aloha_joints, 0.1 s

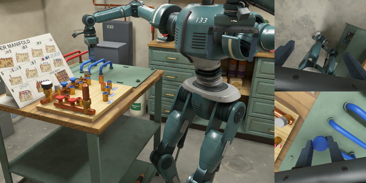R joints 58 105 -68 97 97 -81 6, 290 -591 989, -1 0 -100, -23 -97 0, 32. L joints 128 78 -87 129 -57 115 -86, 270 309 1186, 0 1 -100, 58 -82 0, 110. Torso joints 430. Base. Camera 968 781 1399, -55 -74 -39, -81 59 0
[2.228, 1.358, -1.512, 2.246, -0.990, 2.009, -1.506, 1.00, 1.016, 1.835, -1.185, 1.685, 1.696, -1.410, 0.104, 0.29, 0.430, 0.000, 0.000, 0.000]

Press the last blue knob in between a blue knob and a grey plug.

[2.227, 1.359, -1.512, 2.246, -0.990, 2.009, -1.506, 1.00, 1.014, 1.717, -1.114, 1.694, 1.650, -1.464, 0.279, 0.20, 0.430, 0.000, 0.000, 0.000]
